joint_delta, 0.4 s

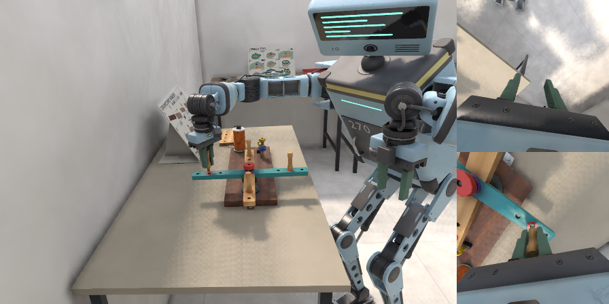R joints 124 26 -89 63 -89 93 -74, 649 -211 137, 0 1 -100, 94 35 0, 17. L joints 129 70 -79 122 102 -104 54, 414 332 211, 0 1 -100, 0 100 1, 48. Torso joints 345. Base. Camera 1037 789 617, -39 -84 -38, -89 45 -7

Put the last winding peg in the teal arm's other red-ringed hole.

R498502499504499498502484 B500500500
